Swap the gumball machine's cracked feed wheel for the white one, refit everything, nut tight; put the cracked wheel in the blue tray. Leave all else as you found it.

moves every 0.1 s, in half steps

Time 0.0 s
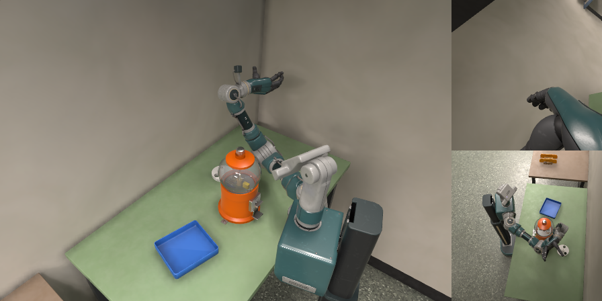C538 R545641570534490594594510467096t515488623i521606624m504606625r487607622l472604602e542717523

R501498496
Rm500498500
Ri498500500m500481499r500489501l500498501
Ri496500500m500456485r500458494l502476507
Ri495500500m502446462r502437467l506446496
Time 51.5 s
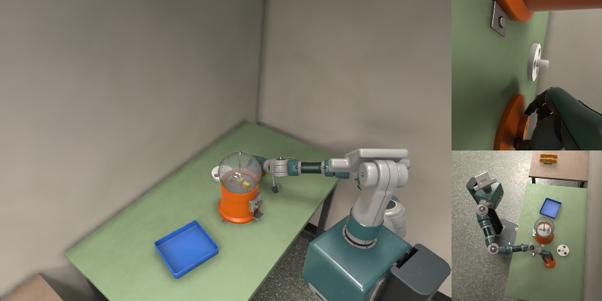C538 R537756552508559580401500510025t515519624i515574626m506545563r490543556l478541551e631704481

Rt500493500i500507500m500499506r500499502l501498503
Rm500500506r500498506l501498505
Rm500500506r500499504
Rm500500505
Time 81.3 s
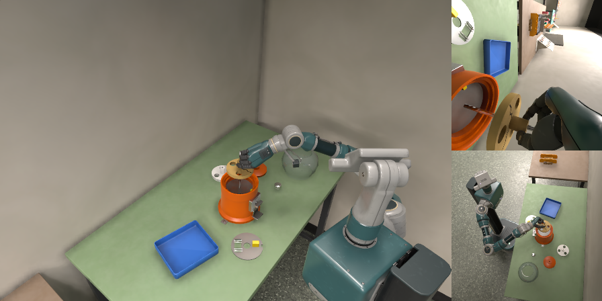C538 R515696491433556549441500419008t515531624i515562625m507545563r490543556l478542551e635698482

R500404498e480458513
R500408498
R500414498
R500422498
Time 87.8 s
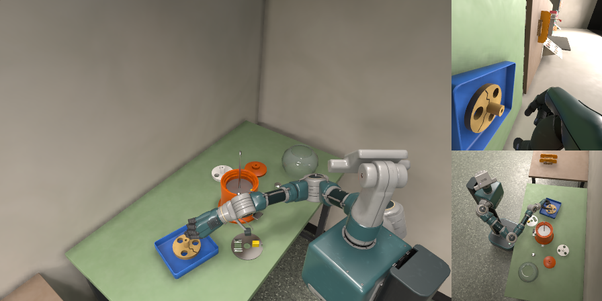C538 R468736442432556548442499419026t515519624i515575625m507543574r490540566l479539559e587718472

R520410561500488500500
R519408566500486498500
R517408566500488498500
R516408564500488500500
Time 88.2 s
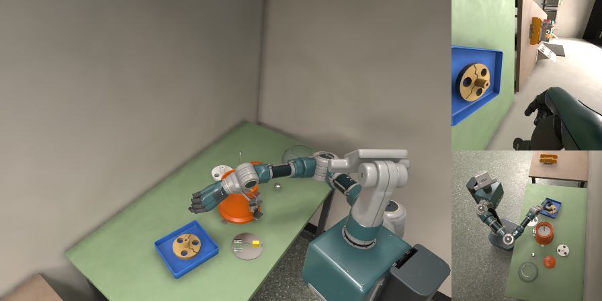C538 R472715457428556541450499414026t515519624i515575626m507543574r490540566l479539560e593699481

R516408564500488500500
R517408566500488498500
R517410568500488498500
R519418569500488500500
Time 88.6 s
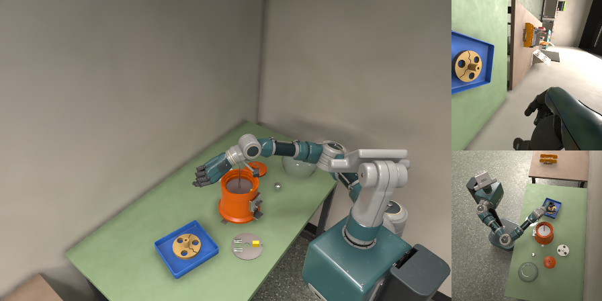C538 R476696471425556535457499410026t515519624i515575626m507543574r490540566l479539560e598689484

R521432577500490500500
R523450585
R525468595
R526482601
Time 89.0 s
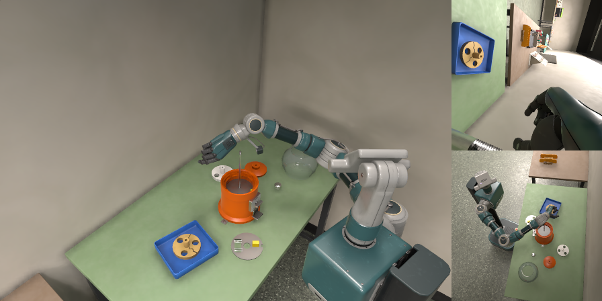C538 R481687489424556532461499408026t515519624i515575626m507543574r490540566l479539560e599687484

R527492605502502500500e502492502
R527504603502504500500
R525518597502506500500
R522538583500508500500
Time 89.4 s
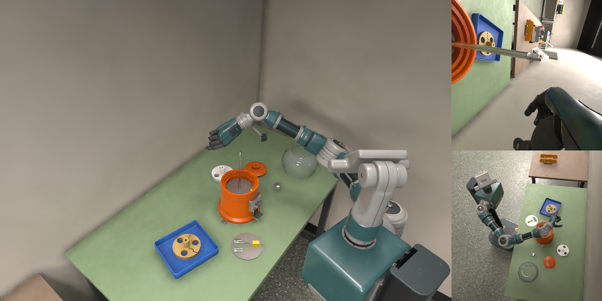C538 R486689510424556534459499409026t515519624i515575626m507543574r490540566l479539560e600686484

R518560572500512500500
R516576562502514500500
R516590556502516500500e512536497
R516596552502516500500
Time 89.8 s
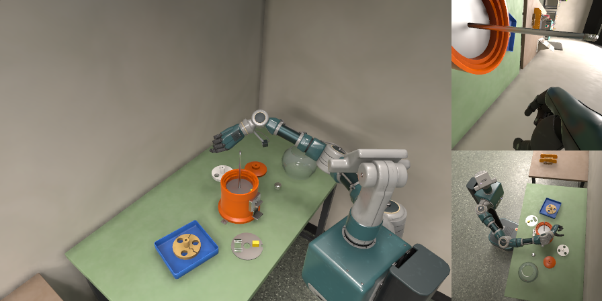C538 R490703522427556540451499413026t515519624i515575626m507543574r490540566l479539560e601693484

R515598550500518500500
R513600550500518500500
R513598550500516500500
R513594548502516500500
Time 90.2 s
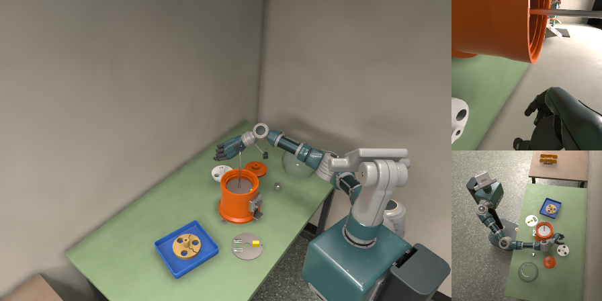C538 R493726535433556549440499420026t515519624i515575626m507543574r490540566l479539560e602702482

R511582543502514500500
R510566535502512500500e484518491
R507544523500508500500
R505526513500506500500
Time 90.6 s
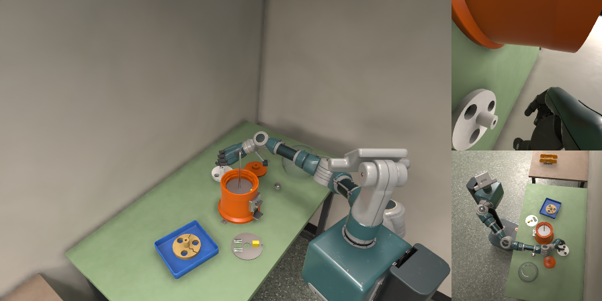C538 R495739542437556554435500424026t515519624i515575626m507543574r490540566l479539560e599707480

hold
R502502498
R499498496
hold
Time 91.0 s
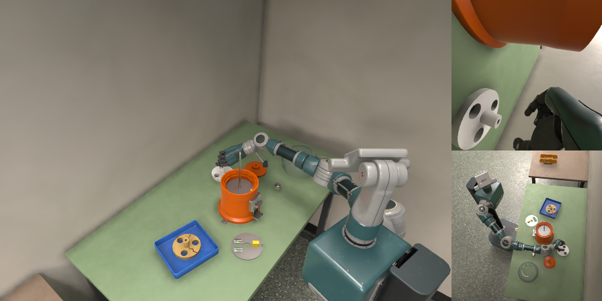C538 R495740543438556555434500425026t515519624i515575626m507543574r490540566l479539560e599707480

hold
hold
hold
R501496496
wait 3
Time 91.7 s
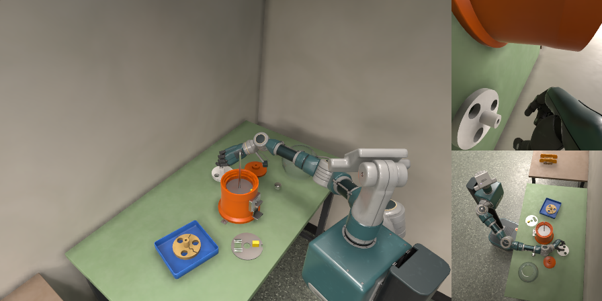C538 R495740543438556555434500425026t515519624i515575626m507543574r490540566l479539560e599707480

R502504498
R503510497
R506522499
R506530501
